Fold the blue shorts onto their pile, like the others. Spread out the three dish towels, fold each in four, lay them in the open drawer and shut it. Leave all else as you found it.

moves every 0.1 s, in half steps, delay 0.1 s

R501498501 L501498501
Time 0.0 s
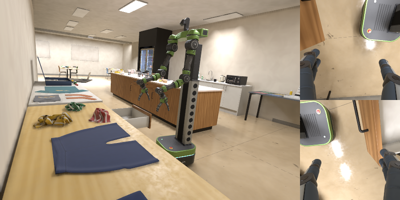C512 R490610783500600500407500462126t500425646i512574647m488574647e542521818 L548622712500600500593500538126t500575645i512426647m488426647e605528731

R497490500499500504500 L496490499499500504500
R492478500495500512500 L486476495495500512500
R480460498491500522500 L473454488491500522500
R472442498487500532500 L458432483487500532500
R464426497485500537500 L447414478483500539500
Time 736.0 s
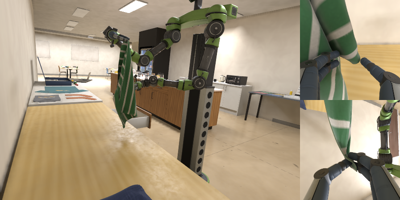C512 R459460539584529455547500588000t500498641i512504644m488505645e484489616 L458545552429525434436515575047t500532645i512468647m488468647e595523562

L500500508517482502500t500499500
L499500510517482502500
L500502508517482502500t500496499i500503499m500503499
L500500508517484502500t500499500i500501500m500501500
L502500507513488504500
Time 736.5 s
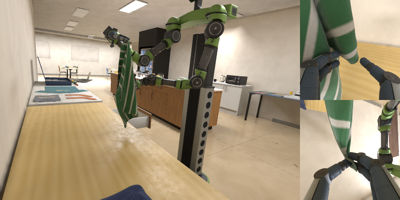C512 R459460539584529455547500588000t500498641i512504644m488505645e484489616 L458545553436532430428507569042t500530645i512470646m488470646e591522564

hold
hold
hold
L503498500
hold
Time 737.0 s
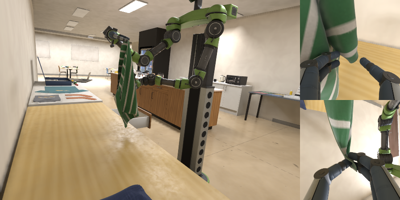C512 R459460539584529455547500588000t500498641i512504644m488505645e484489616 L458545554439534429425503566043t500531645i512470647m488470647e590522564

hold
hold
hold
hold
hold
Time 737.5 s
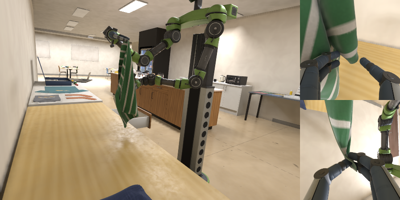C512 R459460539584529455547500588000t500498641i512504644m488505645e484489616 L458545554439534429425503566043t500531645i512470647m488470647e590522564

L504498498
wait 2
L503496497t500503500i500498500m500498500
L503496494t500505500i500496500m500496500
L502494491i500496500m500495500
L502494489t500504500i500496500
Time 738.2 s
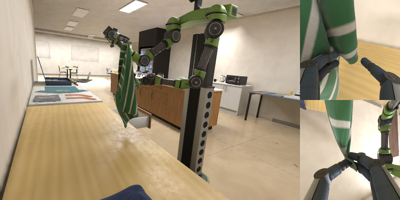C512 R459460539584529455547500588000t500498641i512504644m488505645e484489616 L458545553439534429425503566049t500534645i512468647m488468646e590522564

L502494489t500504500i500496500m500496500
L504494490
L504496493
hold
hold
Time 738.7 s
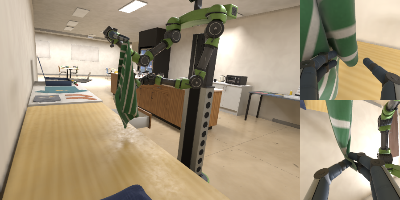C512 R459460539584529455547500588000t500498641i512504644m488505645e484489616 L458544551439534429425503566057t500538645i512464646m488464646e590522564

L503498500
hold
hold
hold
hold
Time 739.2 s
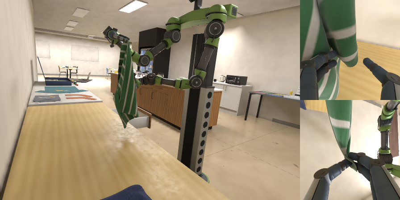C512 R459460539584529455547500588000t500498641i512504644m488505645e484489616 L458544551439534429425503566057t500538645i512464646m488463646e590522564

hold
hold
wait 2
L501496499506494497500
L499496499510488495500t500499500i500501500m500501500
L497494497515482492500
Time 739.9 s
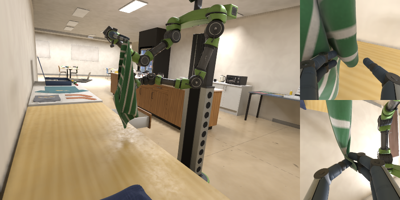C512 R459460539584529455547500588000t500498641i512504644m488505645e484489616 L458544551440535428424503565057t500538645i512464646m488463646e590522564

L497494497517480494500
L497494497518478492500
L497494497517478494500
L497494497517478494500t500499500
L497494497517478494500
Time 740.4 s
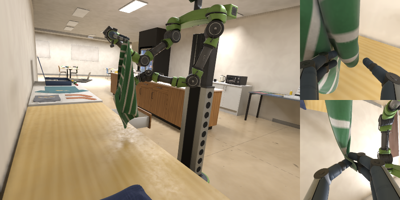C512 R459460539584529455547500588000t500498641i512504644m488505645e484489616 L457544550452546425416500554056t500537645i512464647m488464646e584521565

L498494496517478494500t500496500i500503500m500503500
L500494497517480494500t500497500
L503494497t500494499i500505499m500505499
L506496497t500487497i500511498m500511498
Lt500498500i500502500m500502500
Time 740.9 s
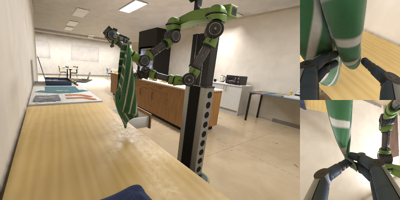C512 R459460539584529455547500588000t500498641i512504644m488505645e484489616 L456543550464555425410499543042t500529644i512470646m488470646e577518567

L508498497t500492499i500507500m500507500
L508498497t500485496i500512498m500512498
L508498497t500477492i500519495m500519495
L507498495t500481493i500517495m500517495
L507498495t500492498i500509498m500509498
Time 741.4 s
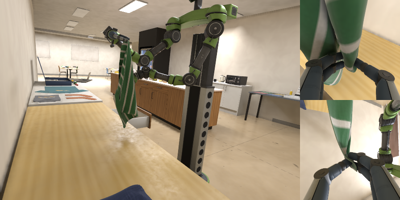C512 R459460539584529455547500588000t500498641i512504644m488505645e484489616 L457543549464556425410499543007t500510639i512486643m488486643e578519567

L508498497t500501503i500502501m500502501
L508498497t500504504i500499502m500499502
L508500497t500506504i500497502m500497502
L508500497t500507504i500495503m500495503
Lt500508504i500494503m500494503
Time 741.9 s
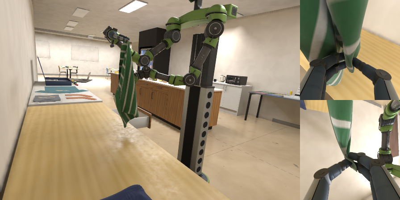C512 R459460539584529455547500588000t500498641i512504644m488505645e484489616 L458543549464556425410499543006t500511642i512488644m488488644e579519566

L507498498
L508498497t500497499i500502499m500503499
L508498497t500488496i500509497m500509497
L508498497t500480491i500516494m500516494
L508498497t500478488i500519492m500518492
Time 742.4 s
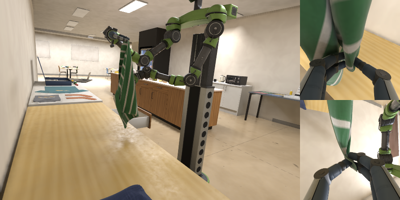C512 R459460539584529455547500588000t500498641i512504644m488505645e484489616 L459543548464556425410499543003t500509643i512489644m488489644e580519566

Lt500482490i500516493m500516493
L507498498
L507498498
Lm500516493
hold
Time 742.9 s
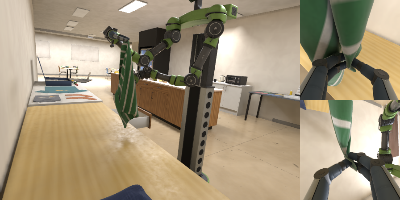C512 R459460539584529455547500588000t500498641i512504644m488505645e484489616 L460543548464556425410499543000t500507642i512492644m488491644e581520566

hold
hold
hold
hold
hold
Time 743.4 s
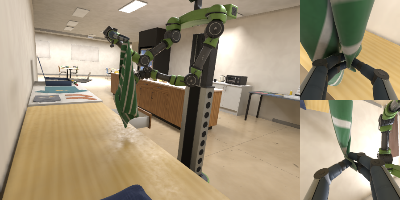C512 R459460539584529455547500588000t500498641i512504644m488505645e484489616 L460543548464556425410499543000t500507642i512492644m488491644e581520566

hold
hold
hold
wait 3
R503500503500506500500 L506498503500502500500
R503500506500512500500 L509498505500506500500
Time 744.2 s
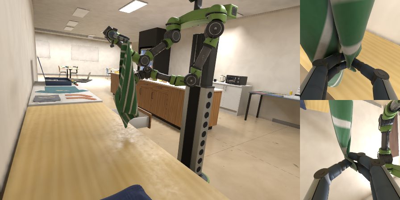C512 R459460539584529455547500588000t500498641i512504644m488505645e484489616 L460543548464556425410499543000t500507642i512492644m488491644e581520566

R502502510501522501500 L513496509497512500500
R503502514501530501500 L519494512496516502500
R502502515501536501500 L522494515494518500500
R504502517501538501500 L522494515494520500500
R501502517501538501500 L519494515494520500500
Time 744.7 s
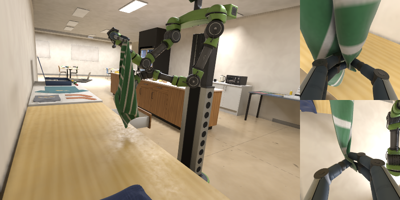C512 R458461541575530442561500579000t500498641i512504644m488505645e488495620 L462543550457554427414500550000t500507642i512492644m488491644e585521565

R501504517501538501500 L520494513494520500500
R501504517501538501500i500484492 L520494513494520500500
R502504515501540501500 L520494513493520502500
R502502515503540503500 L520494513493520502500
R502502515503540503500 L520494513493520502500t500481489
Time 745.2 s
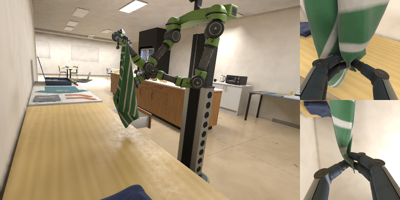C512 R457462544555532423582499558000t500498641i512505644m488505645e497504626 L466542553447551432422502563000t500507642i512492644m488491644e594523563

R502502515503538503500 L519492515494520500500
R503504514501538501500 L519494515493520499500
R503504514501538501500 L519492515494520500500
R503504514501538501500 L520494513494520500500
R504504517501538501500 L523494505493520499500
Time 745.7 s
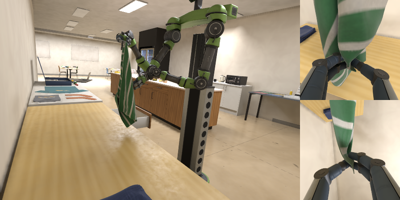C512 R456463547533533412594500535000t500499641i512505645m488505645e504510629 L469540556438548438431505573000t500507642i512492644m488491644e600524562

R502506518501540499500 L525494496490520499500
R502506521500540497500 L529492486490522499500
R502506521498540496500 L530494479487522499500
R502508521497538497500 L531492475487524499500
R501508523497538497500 L531494472486522498500
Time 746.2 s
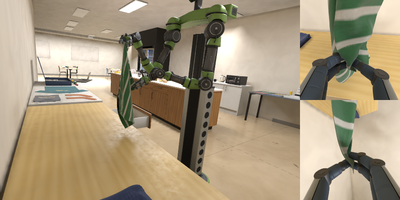C512 R456465550509533406600498508000t500499641i512505645m488505645e513515631 L474539553430544445443511581000t500507642i512492644m488491644e608524560

R501508523497538497500 L531494472487522496500
R501508523498540496500 L531494472487522496500
R501508523498540496500 L531494472486522498500
R502508521498540496500 L531492472486524498500
R502508521498538496500 L531492472486524498500
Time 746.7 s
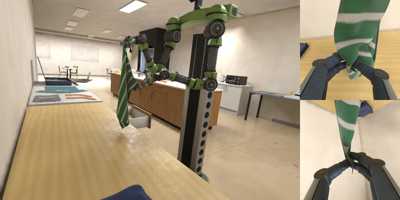C512 R455466554487532406599496485000t500499640i512506645m488505645e520518633 L479538548423541451455519587000t500507642i512492644m488491644e614524560

R502508521498538496500 L531492472486524498500
R501508523498538496500 L530494473486522498500i500515493
R500508521497540497500 L530492473487522499500
R500508521497540497500 L529492472486522498500
R501508520496536496500 L527490473486520498500
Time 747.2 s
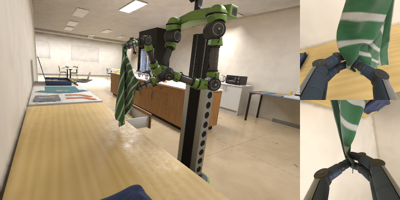C512 R454468558464531412591493460000t500499640i512506646m488505645e527520634 L484537543417538460469528591000t500507642i512492644m488491644e620524561

R502504515496526496500i500482490 L520492481489514498500
hold
Lm500517493
L503498500
hold
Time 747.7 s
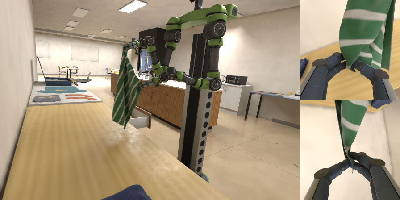C512 R454469561452530417584490447000t500499640i512506646m488505645e530521634 L487536540414537465477533591000t500507642i512492644m488491645e622523563

hold
hold
hold
R504500498
hold
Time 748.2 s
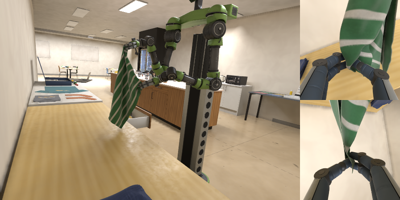C512 R454469560452530417585490447000t500499640i512506646m488505645e530521634 L487536540414537464476533591000t500507642i512492644m488491645e622523563

hold
hold
hold
hold
R502502507493508493500 L507490487490502499500
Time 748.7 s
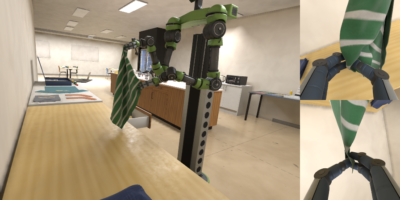C512 R454469560452530417585490447000t500499640i512506646m488505645e531521634 L487536540414537464476533591000t500507642i512492644m488491645e622523563

R502508513487514488500 L512482475481504497500
R502512515479520484500 L515474465473506497500
R504514517477522481500 L517472461471506496500
R504516517475524480500 L518470460469506496500
R504516517475524480500 L517470458469504496500
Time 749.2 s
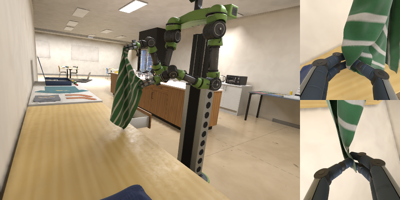C512 R454472563445525420576475440000t500499640i512507646m488505645e533521636 L489532533414533462480547586000t500507642i512492644m488491645e622523564

R502516518475524480500 L517470458469504496500
R501516517475524480500 L517470458469504496500
R501516517477524481500 L518472460469506496500
R501514517477524481500 L518470460469506496500
R504514517477522481500 L517470461469506496500
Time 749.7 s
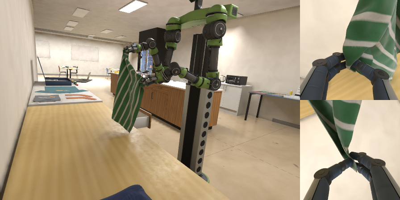C512 R453475566436520426561455435000t500499640i512507646m488505645e536522637 L492526525413527459485565574000t500507642i512492644m488491645e621523564

R504514517475522480500 L517470461470504494500
R504514517475522480500 L517470461469504493500
R501514517475522480500 L517470461470504494500
R501514514474520479500 L513472468470502494500
R500512511471516479500 L507472477471502493500
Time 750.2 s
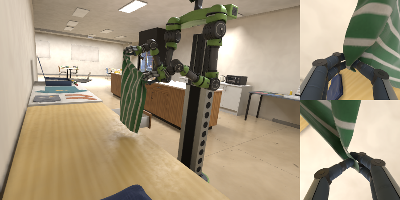C512 R453477569428517432546439436000t500500640i512507646m488506645e537522638 L494521518412522457489578561000t500507642i512492644m488491645e619523565

R502512510469514480500 L504474484473500491500i500516493
R502512510469512480500 L501474487476500491500
R502512510469512480500 L500474489476498491500m500517492
R502512510469512480500 L500472489474498493500
R502512510469512480500 L500472489474500493500
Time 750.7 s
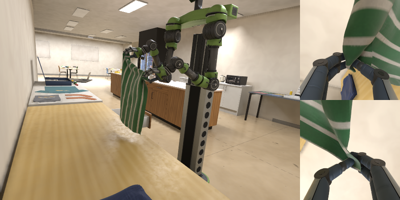C512 R453480570424514436531421446000t500500640i512507646m488506645e538523640 L495516514413519453494588547000t500507642i512493644m488491645e617524564

R502512507468512479500 L502472489476500491500
R502510507467512480500 L502472489476500491500
R502510507467512480500 L501472487476498491500
R502510507468512482500 L501472487474500493500
R503510508469512480500 L501472487474500493500
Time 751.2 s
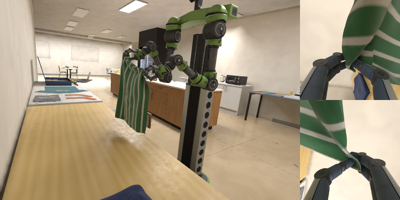C512 R453483572420510441514407465000t500500640i512507646m488505645e540523643 L494510511415515450499596529000t500507642i512493644m488491645e614524562

R503512508469510480500 L502474489476500491500
R503512508469510480500 L501474490476498491500
R502512507469512480500 L501474490476498491500
R500512508469512480500 L500474489474498493500
R502510507472510483500t500515492 L501478490478500494500
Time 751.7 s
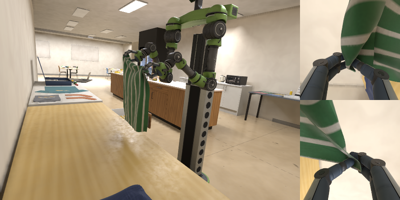C512 R453485573417509445499401485000t500500639i512507646m488505645e541524645 L494505508416511447505599512000t500507642i512493644m488491645e611524561

R502508507477508487500 L501482493483500495500
hold
R503500503493502496500m500483491 L503492497
Rt500515491 L503496500
hold
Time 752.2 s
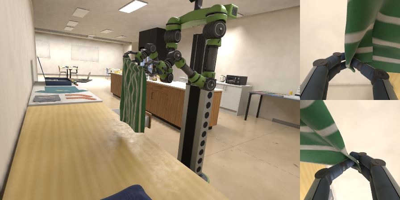C512 R453486574416509447493400495000t500501640i512508646m488506645e542524646 L494503507416509447507600505000t500507642i512493644m488491645e610524560

Rm500482490
hold
hold
hold
R500498506
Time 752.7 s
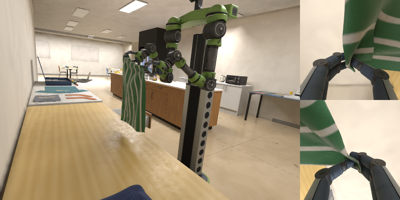C512 R453486573416509447493400495000t500502639i512508646m488506646e542524646 L494503507416509447507600505000t500507642i512493644m488491645e610524560

R499498507 L500498506
hold
hold
hold
hold
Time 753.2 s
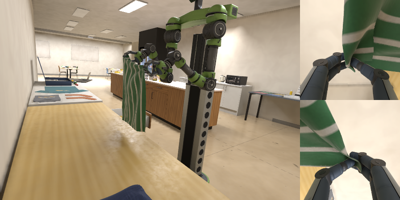C512 R452486574416509447493400495000t500502639i512508646m488506646e542524646 L494503508416509447507600505000t500507642i512493644m488491645e610524560

hold
hold
hold
R501500501
hold
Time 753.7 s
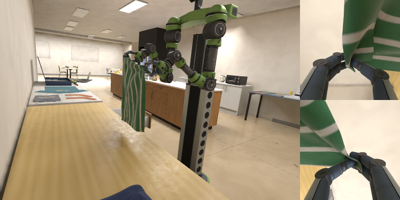C512 R452486574416509447493400495000t500502639i512508646m488506646e542524646 L494503508416509447507600505000t500507642i512493644m488491645e610524560

L501498501
hold
hold
B498500500
B488500498
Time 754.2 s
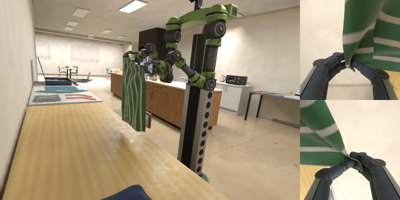C512 R452486574416509447493400495000t500502639i512508646m488506646e542524646 L494503508416509447507600505000t500507642i512493644m488491645e610524560

R503498503 B472500496
B457499495
B450499494
B452499494
Ri500480489 B462500495
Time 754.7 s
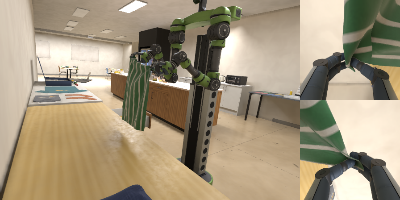C512 R467486587415508448493400496000t500502639i512508646m488506646e556524656 L508502519415508448507600505000t500507642i512493644m488491645e623524569

B479500497
hold
hold
hold
hold
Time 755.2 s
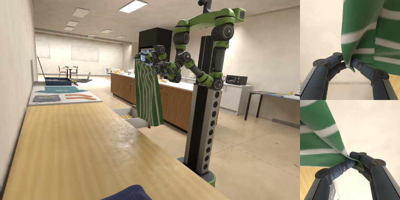C512 R471487591415509449492400495000t500502639i512508646m488506646e564524661 L512503523415509449507600505000t500507642i512493644m488491645e629524574

hold
hold
hold
hold
hold
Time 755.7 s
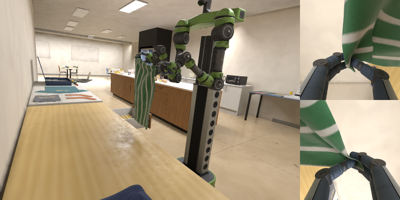C512 R474486593414508449493400496000t500502639i512508646m488506646e565524662 L514502525415508449507600505000t500507642i512493644m488491645e630524574

hold
hold
hold
hold
hold
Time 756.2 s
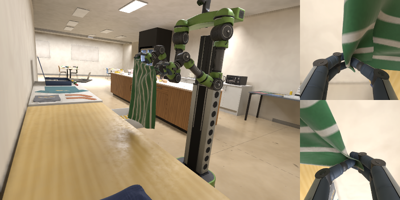C512 R472486592415509449493400496000t500502639i512508646m488506646e564524662 L512503524415509449507600505000t500507642i512493644m488491645e630524574

hold
R499500499 L499500499
hold
hold
hold
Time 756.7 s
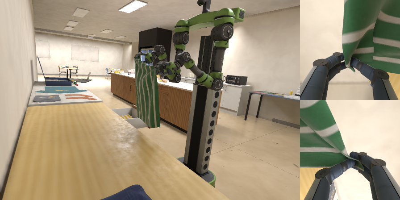C512 R472486591415509449492400496000t500502639i512508646m488506646e564524662 L512503524415509449507600505000t500507642i512493644m488491645e630524574

hold
hold
hold
hold
hold
